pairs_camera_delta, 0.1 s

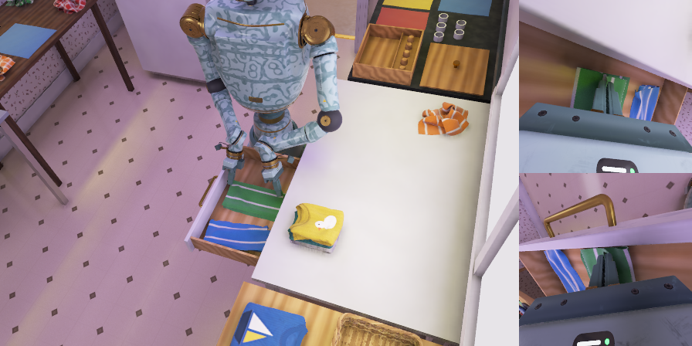R -123 36 1941, -13 87 47, 37 -40 84, 2. L 82 83 1873, 28 91 32, -36 40 -84, 2. Base. Camera 2279, -11 -61 -79

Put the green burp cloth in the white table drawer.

R: position x=+5 y=-1 z=+15 rotation rx=-3.2 ry=-0.5 rz=+0.9 grip=-2 | L: position x=+5 y=-1 z=+15 rotation rx=-3.2 ry=-0.6 rz=+0.9 grip=-1 | base forward=+0 left=+0 turn_left=+0.0
